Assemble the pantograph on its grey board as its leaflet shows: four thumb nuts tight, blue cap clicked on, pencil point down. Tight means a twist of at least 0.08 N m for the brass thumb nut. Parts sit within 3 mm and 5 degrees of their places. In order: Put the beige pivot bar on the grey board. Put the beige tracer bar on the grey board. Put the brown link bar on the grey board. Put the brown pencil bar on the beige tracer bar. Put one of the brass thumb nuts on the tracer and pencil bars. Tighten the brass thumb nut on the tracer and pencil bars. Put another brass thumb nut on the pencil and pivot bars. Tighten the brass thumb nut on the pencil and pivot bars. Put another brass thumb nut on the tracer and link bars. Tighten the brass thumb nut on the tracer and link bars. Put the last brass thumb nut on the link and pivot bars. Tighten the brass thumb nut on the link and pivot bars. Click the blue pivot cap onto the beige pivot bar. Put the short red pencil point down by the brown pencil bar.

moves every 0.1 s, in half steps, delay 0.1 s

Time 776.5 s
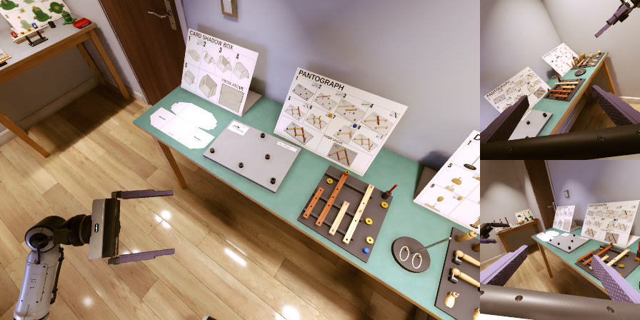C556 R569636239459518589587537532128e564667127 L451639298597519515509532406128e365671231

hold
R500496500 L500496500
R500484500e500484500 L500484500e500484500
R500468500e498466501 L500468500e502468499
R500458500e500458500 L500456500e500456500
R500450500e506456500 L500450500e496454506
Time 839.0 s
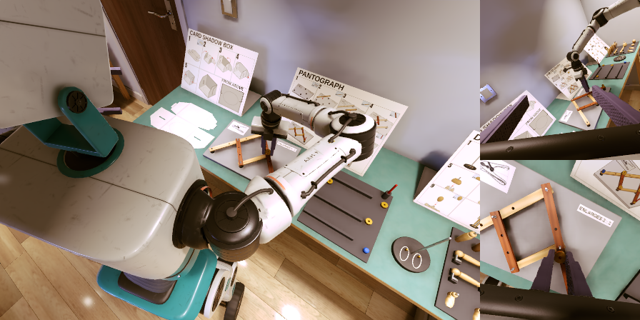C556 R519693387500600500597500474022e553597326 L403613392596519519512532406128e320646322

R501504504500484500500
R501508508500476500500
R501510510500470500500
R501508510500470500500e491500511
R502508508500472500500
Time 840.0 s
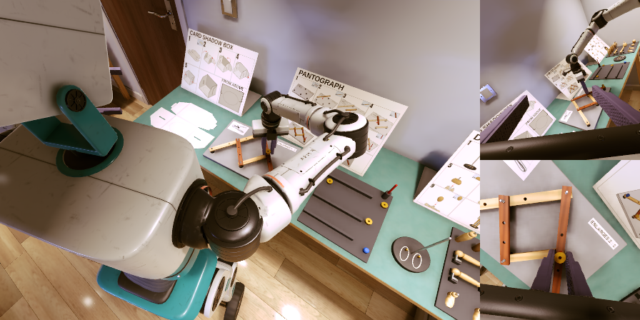C556 R519697390500600500600500506022e551599329 L403613392596519519512532406128e320646322

R500508500
hold
hold
hold
R500504500500518500500
R500504500500542500500
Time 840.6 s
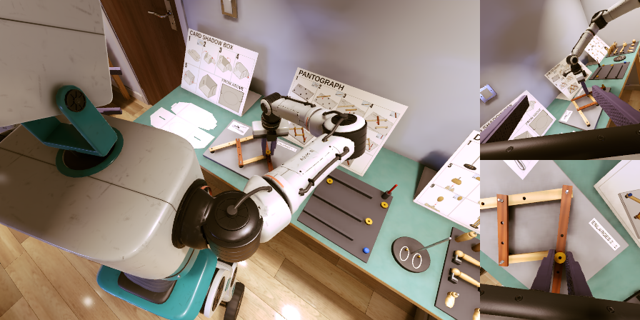C556 R519698390500600500600500506022e550600329 L403613391596519519512532406128e320646322

R500504500500572500500
R500504500500598500500e500498500
R500504500500608500500
R500504500500608500500
R500504500500610500500e500500500
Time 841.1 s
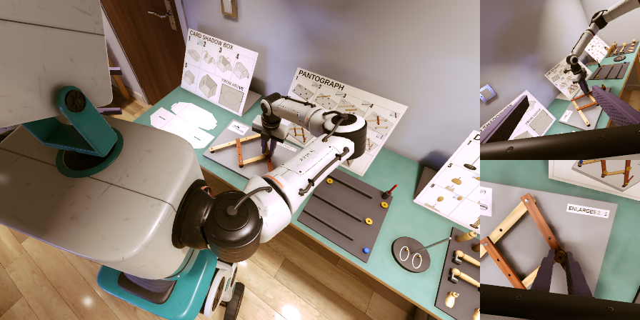C556 R519698390500600500572500431022e550601329 L403613391596519519512532406128e320646322

R500504500500610500500
R500504500500608500500
R501504502500610500500e500500500
R501504502500610500500
R501504502500610500500
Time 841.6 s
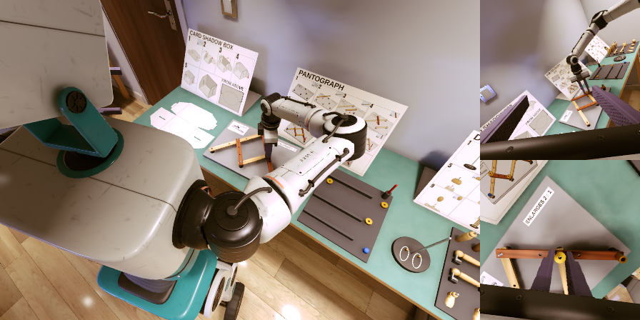C556 R519698390500600500487500401022e550600329 L403613391596519519512532406128e320646322

R500504500500610500500e498500501
R500504500501608502500
R501504502501608502500
R500504500500608500500e499500503
R500504500500610500500
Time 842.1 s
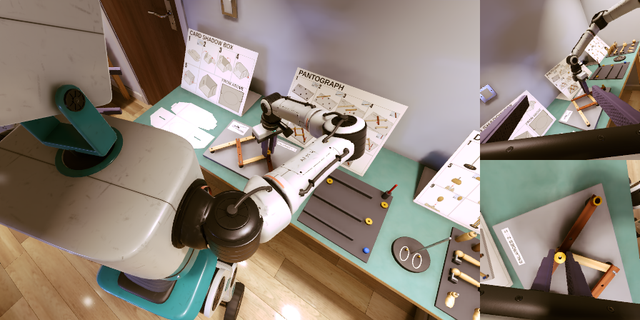C556 R519698390500600500404500471022e550601329 L403613391596519519512532406128e320646322

R500504500500610500500
R500504500500608500500e500500500
R500504500500608500500
R500504500500608500500
R500504500502608499500e500500500
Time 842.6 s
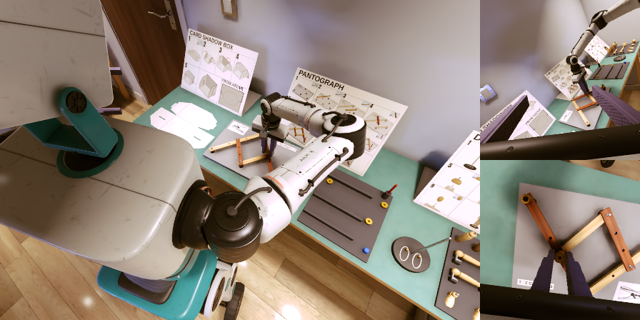C556 R519698390500600500420500561022e550601329 L403613391596519519512532406128e320646322

R502504499502608499500
R500504500500608500500
R500504500501608502500e502498499
R500504500500604500510
R500504500500586500507
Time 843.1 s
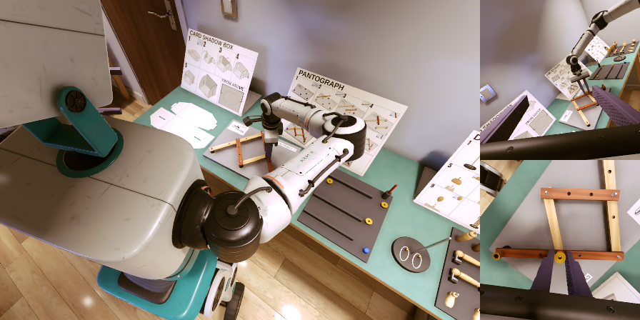C556 R519698390500600500522500598022e550601329 L403613391596519519512532406128e320646322

R500504500500562500500
R500504500502532499500
R500504500502510499500
hold
hold
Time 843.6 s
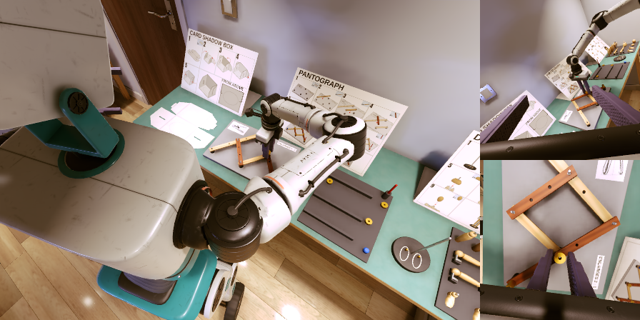C556 R519699390500600500557499582029e551601328 L403613392596519519512532406128e320646322

hold
hold
R500500500498478501500
R500500500498452501500
R500500500500424500500e501496497
R502500499500402500500
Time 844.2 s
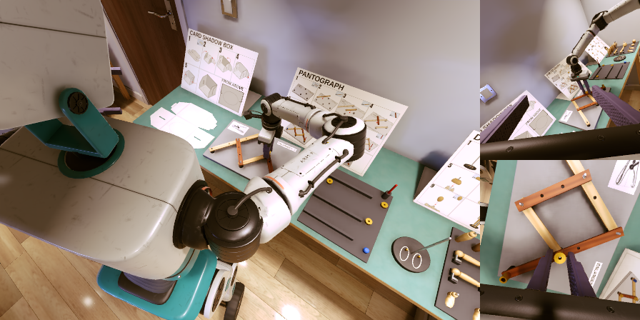C556 R519699390500600500534500594029e551602328 L403613392596519519512532406128e320646322

R500500500500394500500e501496497
R499500498500392500500
R500498500500392500500
R500500500500392500500e499496503
R500500500500392500500
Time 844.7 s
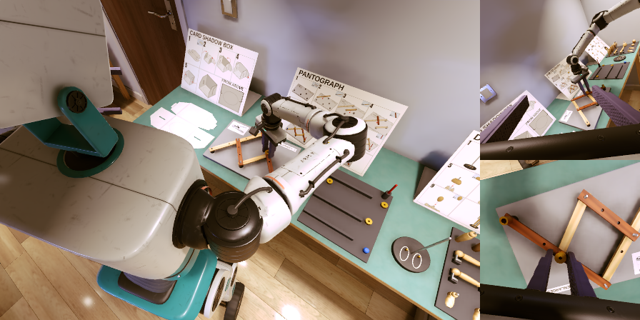C556 R520699390500600500430500571029e551601328 L403613391596519519512532406128e320646322

R498500501500392500500
R500500500500392500500e500498500
R502500499500392500500
R500498500500392500500
R500500500499394498500e497498503
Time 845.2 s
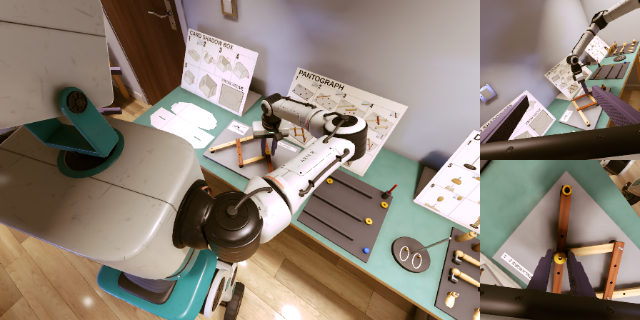C556 R519698390499600500401499485029e551601328 L403613392596519519512532406128e320646322

R500500500499394498500
R500500500500392500500
R500500500500392500500e499496503
R500500500500392500500
R500498500500392500500
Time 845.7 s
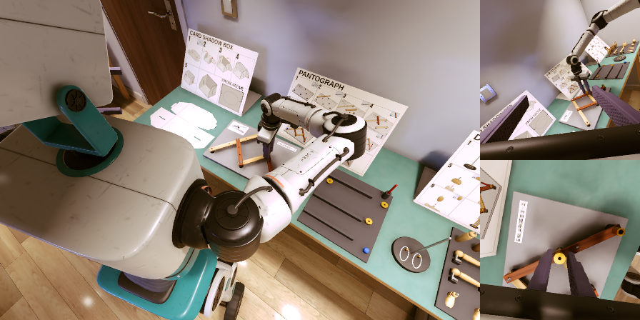C556 R519698390500600500463500407029e550601329 L404613392596519519512532406128e320646322

R502500499500392500500e499498503
R500500500500392500500
R499500503500392500500
R500500500500392500500
R500500500500392500500e503496497
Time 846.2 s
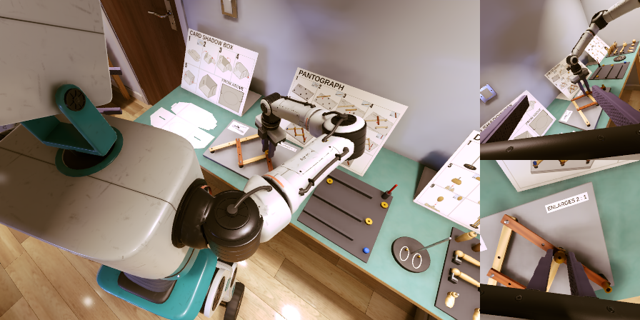C556 R519698390500600500569500428029e550601329 L403613392596519519512532406128e321645322

R500500500500392500500
R500498500500396500487e500494500
R502498499500416500500
R500500500500440500500
R500502500500468500500
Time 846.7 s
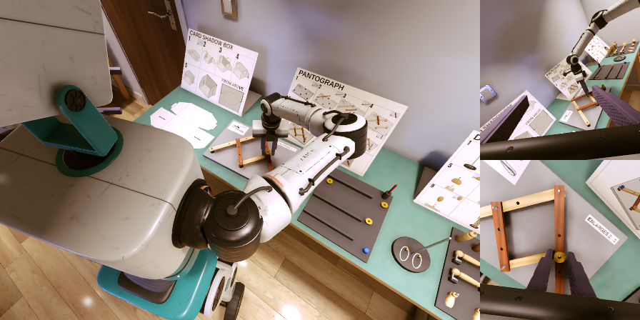C556 R520698390500600500600500505029e550600329 L403613391596519519512532406128e320646322

R500500500500494500500
R500500500500518500500
R500500500500540500500
R500500500500572500492e499498503
R500500500500596500500
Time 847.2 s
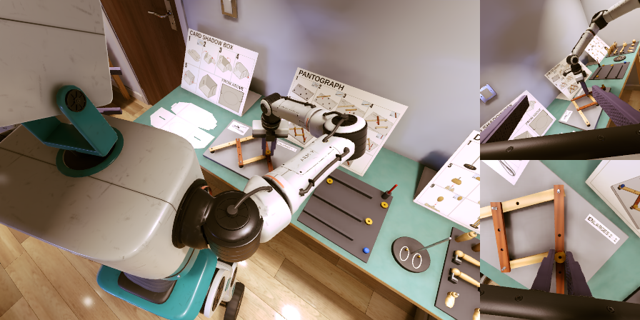C556 R519698390500600500599500487021e551600328 L403613392596519519512532406128e320646322

R500500500500606500500
R500500500500608500500e500498500
R501500502500608500500
R501500502500608500500
R502500499500608500500e499498503
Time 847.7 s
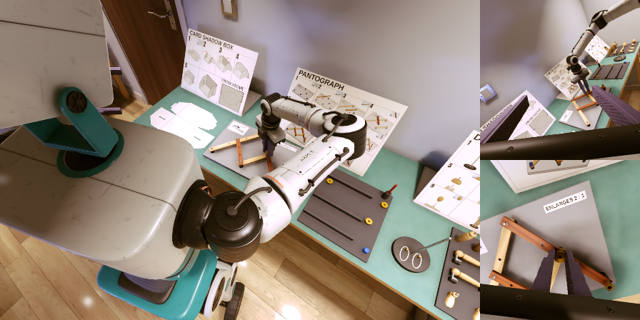C556 R519698390500600500540500408021e550600329 L403613392596519519512532406128e320646322

R502500499500608500500
R502500499500608500500
R502500499500608500500e499500503
R500500500499608498500
R500500500499608498500
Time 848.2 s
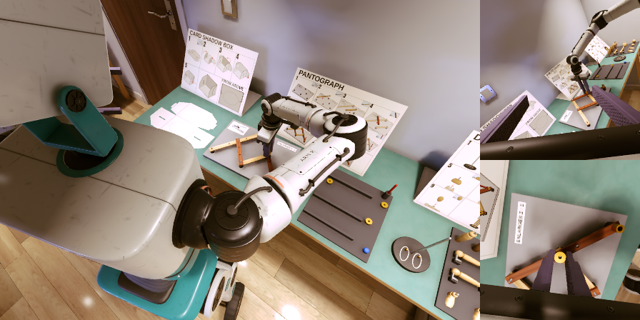C556 R519698390500600500441500419021e551600328 L403613392596519519512532406128e320646322

R500500500500608500500e499500503
R500500500501608502500
R500500500500608500500
R500500500500608500500e500498500
R500500500500608500500
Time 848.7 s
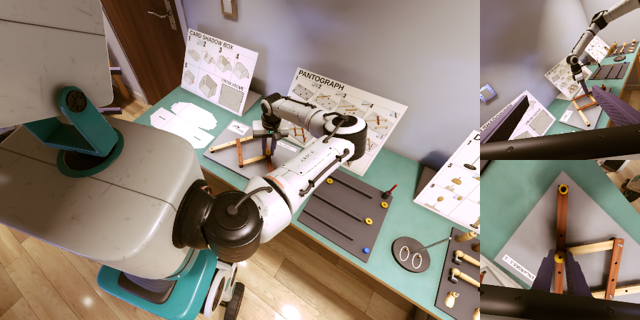C556 R520698390500600500401500511021e551601328 L403613392596519519512532406128e320646322

R500500500500606500500
R500500500500608500500e499500503
R500502500500608500500
R500500500500608500500
R500500500500608500500e500498500
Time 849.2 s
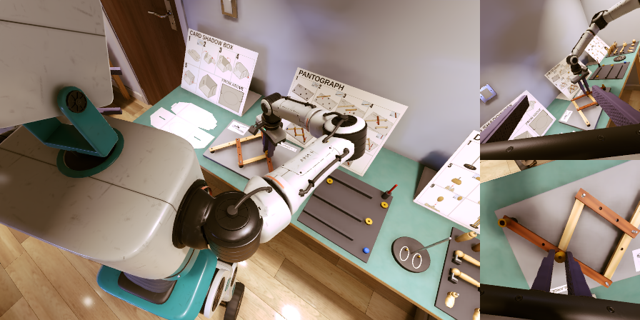C556 R520698390500600500469500595021e551601328 L403613392596519519512532406128e320646322

R500500500500608500500
R498500501500604500510
R500500500500584500508
R500500500500560500500e499496503
R500500500502532499500
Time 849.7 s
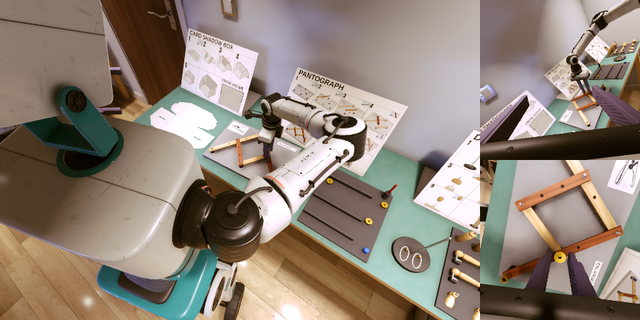C556 R520698390500600500547500588031e551602328 L403613392596519519512532406128e320646322

R500500500502510499500
hold
hold
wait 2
R500500500500456500500
R498500501500412500500
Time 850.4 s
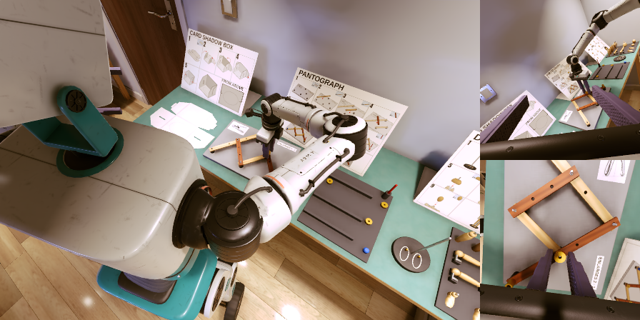C556 R520698390500600500555500584029e551601328 L403613392596519519512532406128e320646322

R498500501500396500500e499498503
R500500500500394500500
R500500500500392500500
R500500500500392500500e500498500
R500500500499392498500
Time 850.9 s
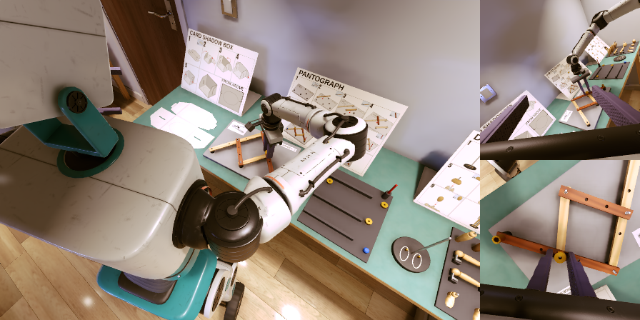C556 R519698390500600501454499589029e551601328 L403613392596519519512532406128e320646322

R500498500499392498500
R500500500498392501500e497498503
R500500500498392501500
R500500500500392500500
R500500500500392500500e499498503
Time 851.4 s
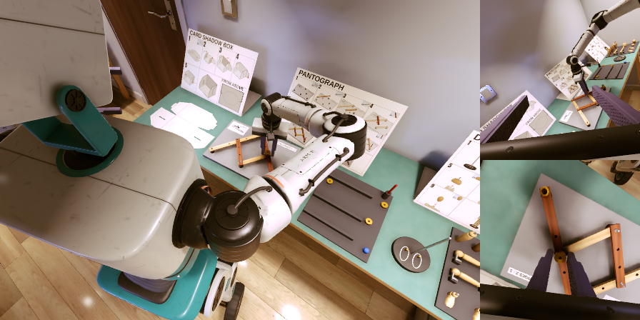C556 R519698390500600500401500515029e550601329 L404613391596519519512532406128e320646322

R500500500500392500500
R500500500500392500500
R500500500500392500500e500496500
R500500500500392500500
R501498502500392500500
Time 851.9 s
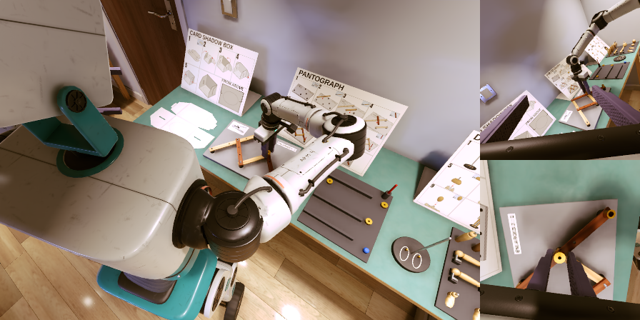C556 R519698390500600500446500416029e550601329 L404613391596519519512532406128e320646322

R500500500500394500500e500496500
R500500500500394500500
R498498501500392500500
R500500500500392500500e500498500
R500500500501392502500
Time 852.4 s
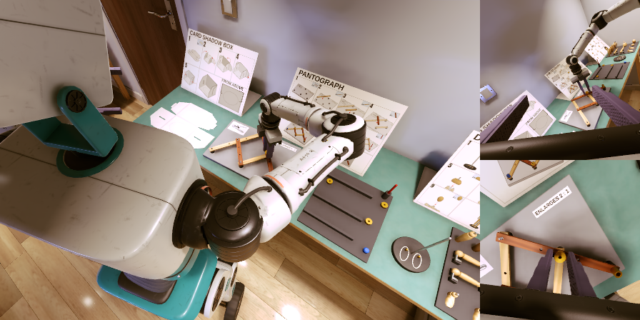C556 R519698390501600500545499411029e550600329 L403613392596519519512532406128e320646322

R501500502501392502500
R502500499500396500487e499498503
R500500500500416500500
R498500501500440500500
R500500500500468500500
